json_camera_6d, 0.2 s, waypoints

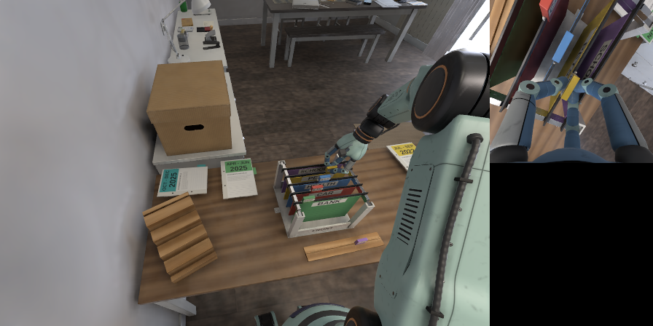R 315 18 761, -34 65 68, -19 -75 63, 4, tips 0 -13 145, 4 7 143, -6 7 142. Base. Camera 1538, 0 -64 -77
{"arm": {"position": [0.315, 0.018, 0.761], "rotation": [-0.921, -0.085, -0.379, -0.189, -0.755, 0.628], "gripper": 0.004, "thumb": [0.000, -0.013, 0.145], "index": [0.004, 0.007, 0.143], "middle": [-0.006, 0.007, 0.142]}, "base": [0.000, 0.000, 0.000]}

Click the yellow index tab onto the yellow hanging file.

{"arm": {"position": [0.315, 0.016, 0.759], "rotation": [-0.921, -0.084, -0.380, -0.189, -0.755, 0.628], "gripper": 0.022, "thumb": [0.000, 0.011, 0.128], "index": [-0.020, -0.012, 0.119], "middle": [0.019, -0.010, 0.120]}, "base": [0.000, 0.000, 0.000]}
